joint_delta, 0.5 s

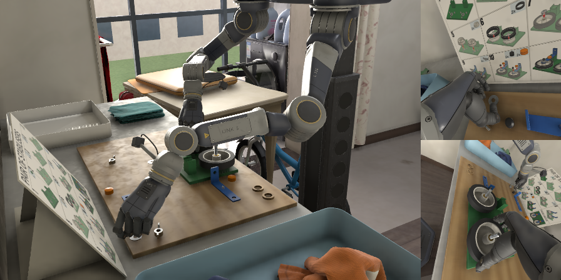R joints 60 53 -106 113 52 -55 -3, 381 -64 57, 0 -1 -100, 50 87 0, 96, tips 15 -13 123, 20 109 123, 4 107 125, -13 102 122, -28 101 104. L joints 30 54 -57 46 25 -49 48, 705 297 26, 12 -19 -98, -87 -50 -1, 19, tips 17 -23 106, 17 -71 108, 6 -43 74, -10 -40 67, -21 -39 60. Torso joints 600. Base. Camera 876 1076 555, -40 -84 -37, -90 44 -3

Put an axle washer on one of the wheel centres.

R499500501499501500500494t499530505i498481505m502493501r501495501l500500500 L489491502468495531499501t500500500i500500500m500500499r500500499l500500500 B500500500
